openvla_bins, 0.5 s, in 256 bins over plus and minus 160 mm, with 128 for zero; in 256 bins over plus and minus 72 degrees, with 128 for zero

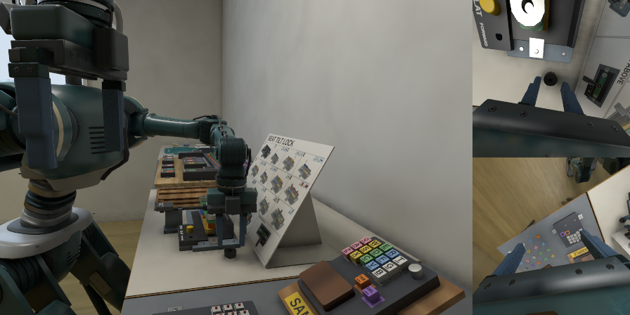R -157 -11 306, -1 99 15, 9 -14 99, 110. L -12 194 687, -1 99 14, 99 -1 11, 40. Base. Camera 332, 1 -99 -15

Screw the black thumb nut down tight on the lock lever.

128 128 128 128 128 128 255 127 136 130 128 129 129 93 128 128 128
